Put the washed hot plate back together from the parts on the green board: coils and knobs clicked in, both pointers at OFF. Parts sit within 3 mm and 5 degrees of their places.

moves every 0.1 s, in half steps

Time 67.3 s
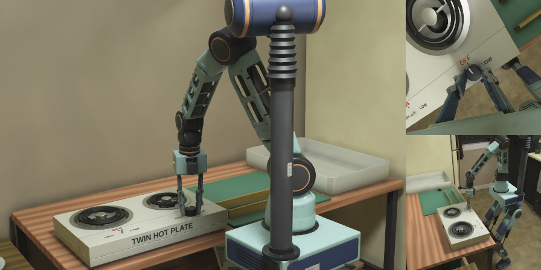C514 R486664671498600506598501522035e518533612

R500506500
R500500500
hold
hold
R500498500498498499512
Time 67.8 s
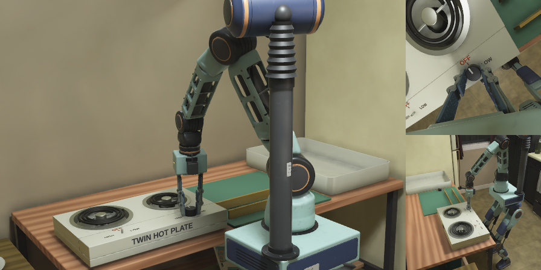C514 R486664671498600506598501522035e519533612

hold
hold
hold
hold
hold
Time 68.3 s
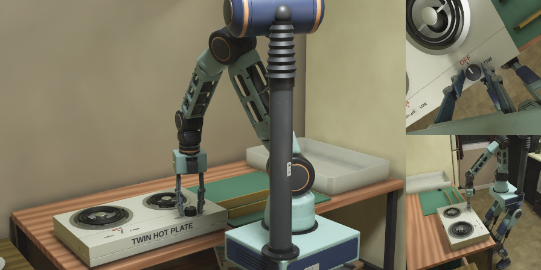C514 R486664671498600506597500523047e519533612

R504472505500502500500
R514446515502506501500
R537450540504510500500
R561472567507516500500
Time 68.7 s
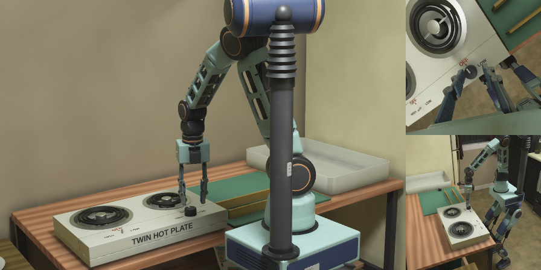C514 R490656675498600507598501519047e526530612

R573488581507520500500
R577496583509520501500
R576500585509520501500e481508526
R575500587510522499500
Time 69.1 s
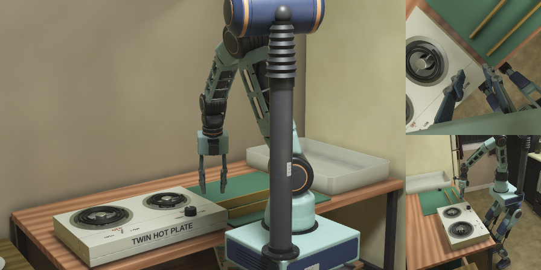C514 R506654693499599513600501504047e526531617

R576502588510522499500
R577504586510520499500
R576504585511520497500
R572504583511520497500
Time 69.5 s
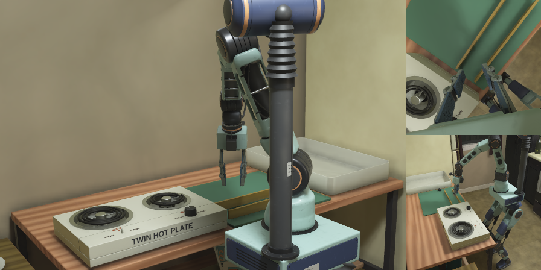C514 R522655712502598519599500488047e521534627

R574504584510520499500
R576506585510522499500
R574508584509520496500e482532563
R573508586509520496500e483536566
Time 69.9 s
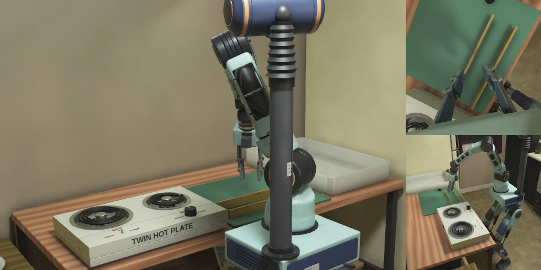C514 R538656730507597525596500473047e518540641

R573508586509520496500
R572508583511520497500
R572508583511520497500
R573508586509520496500
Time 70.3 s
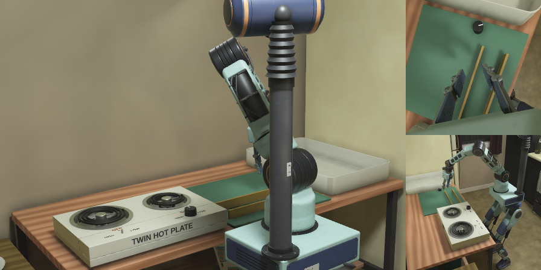C514 R554658749513595529591500459047e518548657

R571508585509520496500
R569508584510520494500
R570514582510522494500e508564567
R564524576507520495500e510568563
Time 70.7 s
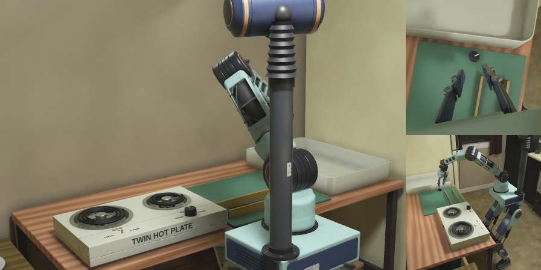C514 R570661767521593531583500445047e520561672

R541540553507514495500
R517546526506508497500
R502530508
hold
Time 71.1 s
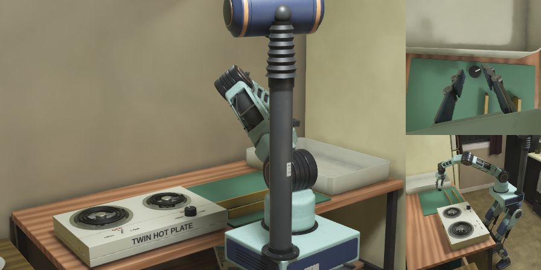C514 R576669774526591533579500439047e522570680

R500500500
hold
R498504499
R499518497
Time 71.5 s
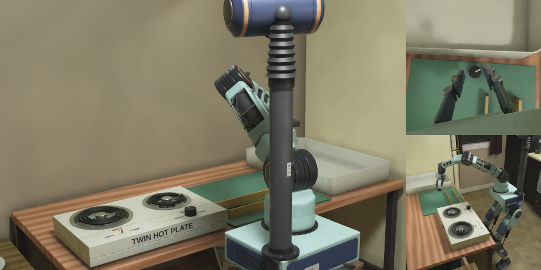C514 R576669774526591533579500439047e521570680

R499534497
R501536498
R500528500
R500522500
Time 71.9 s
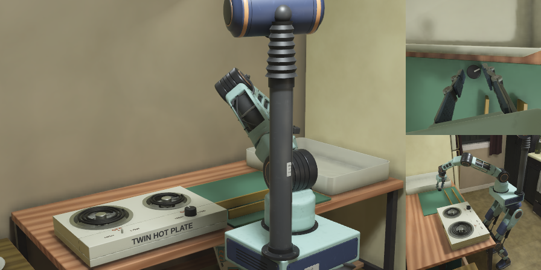C514 R576676774526591533579500439047e522573681

R500520500
R500514500
hold
hold
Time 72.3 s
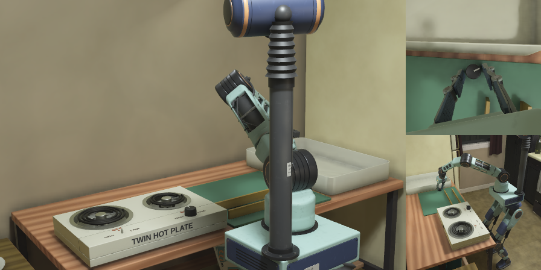C514 R576679774526591533579500439047e522574682

hold
R500500500500500500477
hold
hold
hold
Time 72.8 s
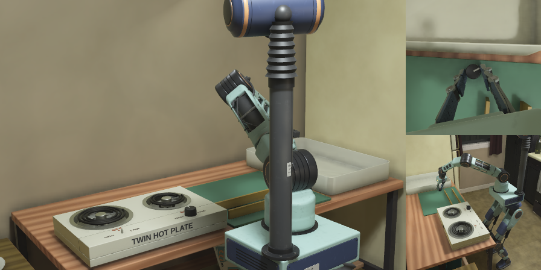C514 R576679774526591533579500439037e522574682

hold
hold
hold
hold
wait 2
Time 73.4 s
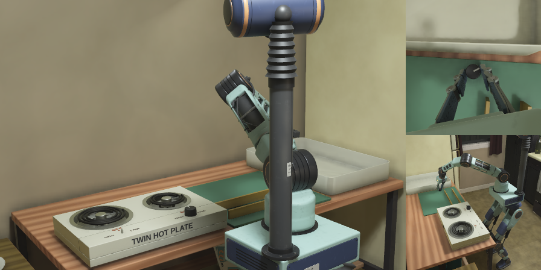C514 R576679774526591533579500439036e522574682

R500470500500494500500
R499438497500488500500
R494414490500480500500
R483412481500472500500e514430455
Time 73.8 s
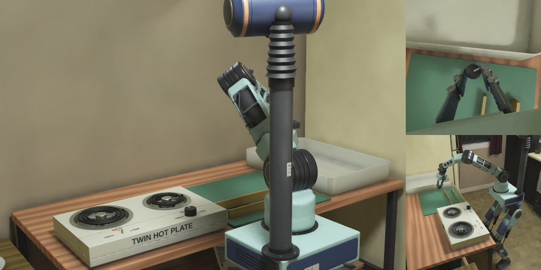C514 R575667773523591536584500446036e524565678

R463436460499468502500
R445466443499464502500
R433484432498462499500
R428492429498464499500
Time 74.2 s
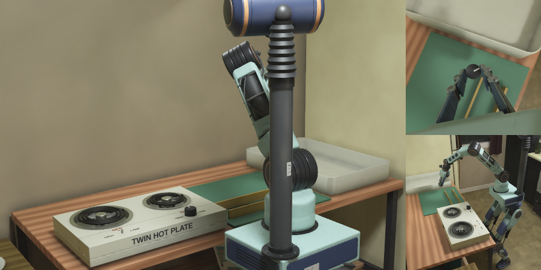C514 R565658762512591540596500470036e527549664

R429496427498464499500
R431498428497462501500
R429496427499462502500
R430496430499464502500
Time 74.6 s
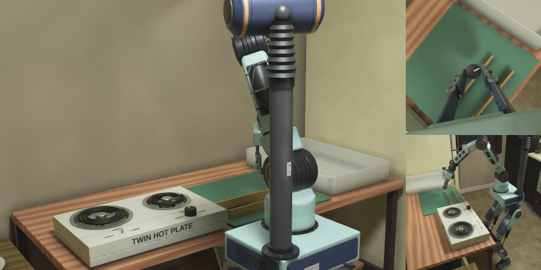C514 R549657746501591542600500498036e533538650

R428496429497464501500
R428496429497462501500
R428496429499462502500
R430496430500462500500
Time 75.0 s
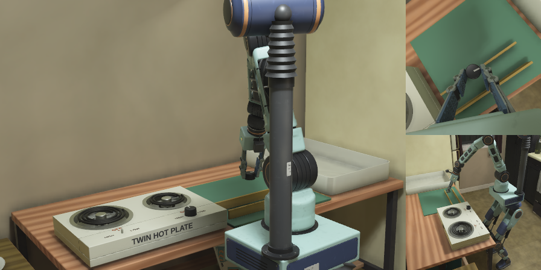C514 R534656730489591541597500526036e539532638

R430496430498462499500
R430496430497462501500
R428496429499462502500
R428494429499464502500
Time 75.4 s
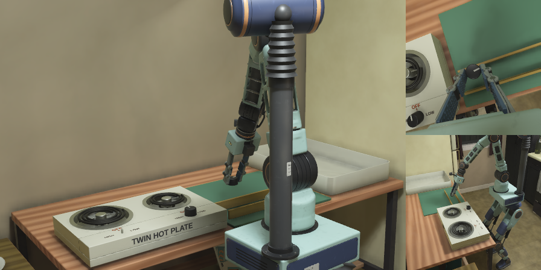C514 R519655715478591536585500552036e544528629

R429494431497464501500
R428496429497462501500
R427496430500462500500
R427496430500462500500
